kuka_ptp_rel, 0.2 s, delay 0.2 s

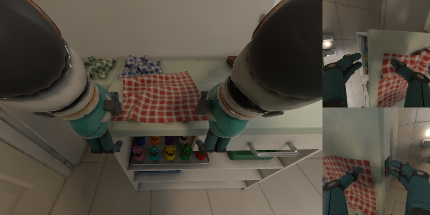R joints 96 40 -117 125 41 -64 -56, 377 -103 805, 41 0 -91, -91 0 -41, 68, tips 0 -43 145, 12 42 147, -12 42 147. L joints 95 42 -116 126 -139 64 122, 374 113 804, 40 0 -92, 92 0 40, 68, tips 0 43 145, 12 -42 147, -12 -42 147. Torso joints 485. Base. Head 0 44. Camera 190 0 1045, 72 0 -69, 0 -100 0

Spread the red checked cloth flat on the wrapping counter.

R: PTP_REL {A1 -0.04, A2 -0.03, A3 -0.01, A4 -0.12, A5 -0.01, A6 0.06, A7 -0.04}
R: GRIP(68.3)
L: PTP_REL {A1 -0.12, A2 -0.05, A3 -0.02, A4 0.01, A5 -0.13, A6 0.07, A7 0.08}
